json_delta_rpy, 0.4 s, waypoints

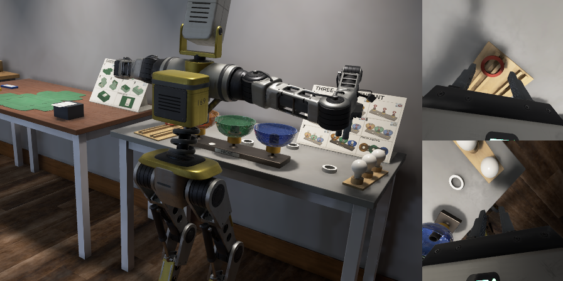R 250 -470 198, 0 0 -100, -60 -80 0, 28. L 451 442 58, 0 0 -100, 32 -95 0, 72. Base. Camera -1179 -831 599, 81 51 -30, 54 -84 5

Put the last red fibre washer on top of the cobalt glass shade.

{"right": {"position": {"x": 0.2, "y": 0.1, "z": 0.1}}, "left": {"position": {"x": 0.2, "y": -0.7, "z": -27.6}}}
